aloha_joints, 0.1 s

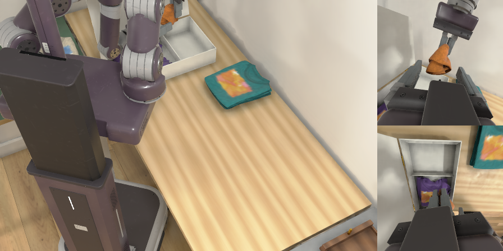R joints -3 28 28 75 0 50 40, 512 -164 240, -1 0 -100, -60 -80 1, 9. L joints -39 54 23 113 3 -100 9, 456 -119 232, 81 -59 0, -58 -80 14, 89. Torso joints 769. Base. Camera -839 -555 1313, 61 16 -78, 25 -97 0
[-0.689, 0.951, 0.393, 1.979, 0.060, -1.749, 0.149, 0.94, -0.058, 0.482, 0.489, 1.310, -0.004, 0.865, 0.701, 0.09, 0.769, 0.000, 0.000, 0.000]

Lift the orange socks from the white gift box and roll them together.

[-0.687, 0.956, 0.378, 1.956, 0.057, -1.716, 0.147, 0.94, -0.058, 0.482, 0.489, 1.310, -0.004, 0.866, 0.703, 0.05, 0.769, 0.000, 0.000, 0.000]
